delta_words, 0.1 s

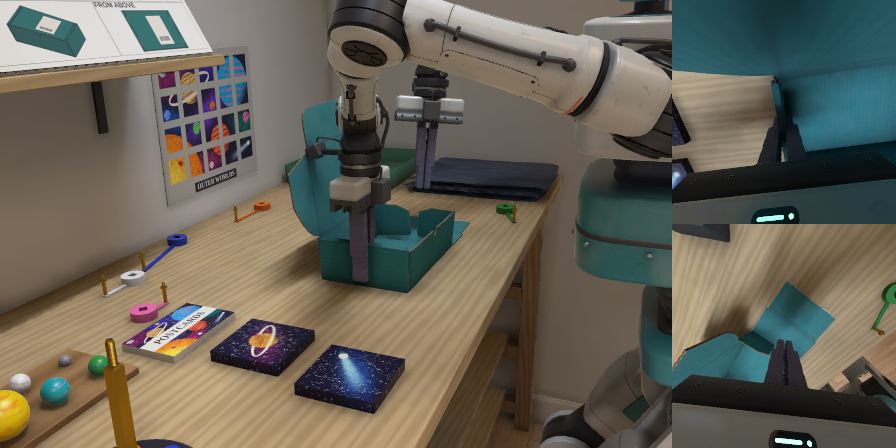R 162 312 1222, -10 98 -16, 100 10 -1, 3. L 29 392 958, 0 100 0, 45 0 89, 9. Base. Camera 1216, -1 31 95, 100 4 0

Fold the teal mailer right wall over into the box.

R right 14 down 8 away 29 tipnear 4 ccw 13 tipleft 8 close 3 L down 3 tipaway 0 close 4 B500500500
